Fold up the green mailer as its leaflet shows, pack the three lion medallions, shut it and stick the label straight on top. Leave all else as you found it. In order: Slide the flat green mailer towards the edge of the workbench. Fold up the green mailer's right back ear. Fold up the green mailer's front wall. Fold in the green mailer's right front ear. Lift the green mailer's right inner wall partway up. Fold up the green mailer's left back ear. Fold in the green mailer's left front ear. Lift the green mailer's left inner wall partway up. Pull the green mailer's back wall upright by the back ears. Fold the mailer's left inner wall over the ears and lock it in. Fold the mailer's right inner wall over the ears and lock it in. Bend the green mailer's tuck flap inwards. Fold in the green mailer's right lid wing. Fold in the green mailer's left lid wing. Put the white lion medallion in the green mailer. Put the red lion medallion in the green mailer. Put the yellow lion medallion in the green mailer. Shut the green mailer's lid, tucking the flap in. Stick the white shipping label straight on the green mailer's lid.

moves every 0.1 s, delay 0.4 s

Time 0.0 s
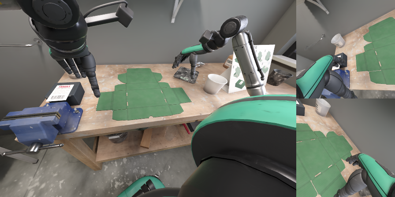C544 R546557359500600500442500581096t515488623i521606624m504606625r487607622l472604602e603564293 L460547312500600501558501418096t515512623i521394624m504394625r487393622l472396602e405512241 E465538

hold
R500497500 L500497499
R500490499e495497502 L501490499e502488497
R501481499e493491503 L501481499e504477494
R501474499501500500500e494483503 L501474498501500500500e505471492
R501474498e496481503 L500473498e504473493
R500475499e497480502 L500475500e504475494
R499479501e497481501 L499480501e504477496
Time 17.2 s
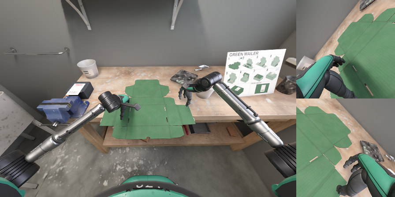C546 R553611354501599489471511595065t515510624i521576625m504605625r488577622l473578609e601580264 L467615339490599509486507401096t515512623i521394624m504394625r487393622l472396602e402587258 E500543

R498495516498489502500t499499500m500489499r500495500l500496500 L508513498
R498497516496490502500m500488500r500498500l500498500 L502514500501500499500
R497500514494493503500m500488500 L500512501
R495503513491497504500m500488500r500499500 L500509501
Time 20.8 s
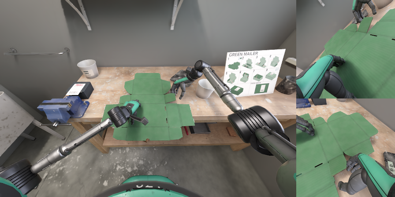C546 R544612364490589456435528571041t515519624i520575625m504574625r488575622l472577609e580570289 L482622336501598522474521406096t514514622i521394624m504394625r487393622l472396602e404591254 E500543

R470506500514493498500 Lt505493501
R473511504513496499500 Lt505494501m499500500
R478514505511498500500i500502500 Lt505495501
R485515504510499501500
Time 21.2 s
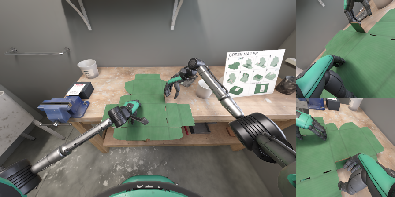C546 R534607360499594467426522564040t515519624i522574625m504574625r488575622l472577609e582575286 L482622337501598522474521406096t514513622i521394624m505393625r487393622l472396602e405591254 E500543

R493512502508500501500
R500505501505501500500i499503500
R507492499502501500500 Lm499501501
R515477495502502500500 Lt505494502
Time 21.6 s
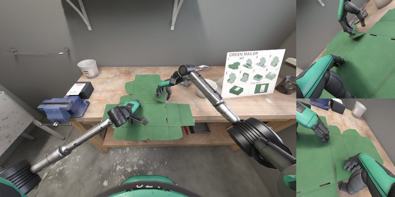C546 R522611361503599488422510562039t515519624i522572626m504574625r488575622l472577609e581578283 L482622336501598521474521406096t515513622i521394624m505392625r487393622l472396602e405591254 E500543

R520469490504504500500
R519469485506506501500 Lm499501501
R515474482508508502500i500499500 Lt506494502m498501501
R511481479510510503500 Lt506494501
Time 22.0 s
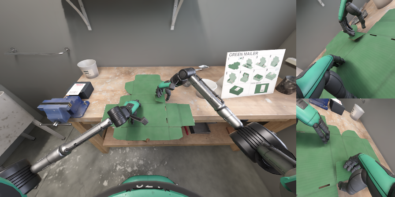C546 R523610360502600495422505563040t515519624i521575626m504574625r488575622l472577609e583581280 L482622336501598521474521406096t515513622i521394624m504393625r487393622l472396602e405591254 E500543

R507488483509509503500
R503495492
Lm499501500
Lt507495501m499502500
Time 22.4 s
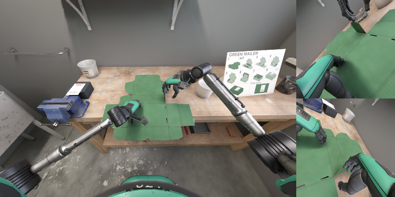C546 R530597352500600507429495571040t515519624i521575626m504574625r488575622l472577609e594580272 L482622336501598522474521406096t514514622i521394624m504394626r487393622l472396602e404591254 E500543

R499501503500500500500
R500501502 Lm499502500
hold
Lm498503501
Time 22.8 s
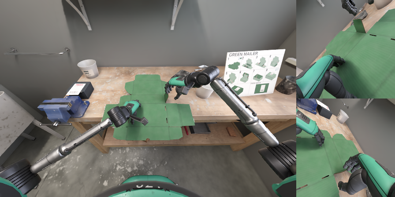C546 R531595349498599513434489574040t515519624i521574626m504574625r488575622l472577609e599581266 L482622336501598522474521406096t515513622i521394624m504393625r487393622l472396602e404591254 E500543

hold
hold
hold
hold
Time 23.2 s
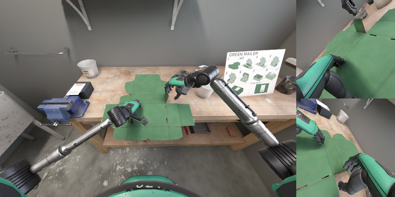C546 R531595349498599513434489574040t515519624i521574626m504574625r488575622l472577609e599581266 L482622336501598522474521406096t515513622i521394624m504393625r487393622l472396602e404591254 E500543

Lm499504502
hold
hold
hold
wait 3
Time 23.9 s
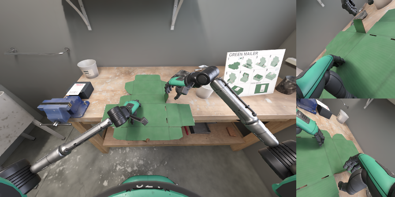C546 R531595349498599513434489574040t515519624i521574626m504574625r488575622l472577609e599581266 L482622336501598522474521406096t515513622i521394624m504393626r487393622l472396602e404591254 E500543

hold
hold
Lm498504500
Lt505494501
hold
Lm499505501
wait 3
Lt504495501
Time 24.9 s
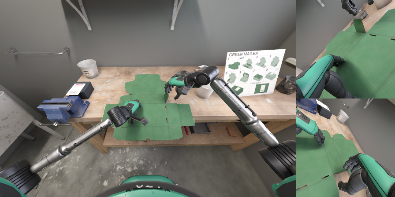C546 R531595349498599513434489574040t515519624i521574626m504574625r488575622l472577609e599581266 L482622336501598522474521406096t515513622i521394624m504393625r487393622l472396602e404591254 E500543

Lt503495501m499505502
Rt500499500i500501500m500501500r500501500
R497502497500502500500t500494500i500506500m500507500r500506500l500506500 L499507502
R494505491502505501500t500488500i500512500m500512500r500512500l500512500 L499503501
R493507488503507502500 L499500501499500500500
R493507486503507502500 L499496501498502500500
R493506485503507501500 L499494502495505500500m500501500
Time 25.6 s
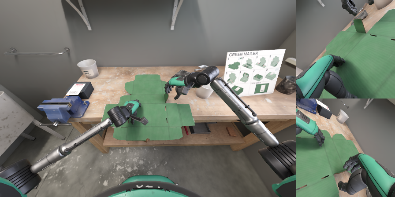C546 R531595349498599513434489575041t515519624i521575626m504575625r488576622l472578609e599581266 L482622336501598522474521406096t516512622i521394624m504393625r487393622l472396602e404591254 E500543

R493506485503507501500 L499493503492508500500t500498501m501497499
R493507485503507502500 L499494504490511501500t498500501m501496499
R492507485503506502500 L500494504490513501500t497503501
R492506485502507501500 L501495504493515501500t497503500
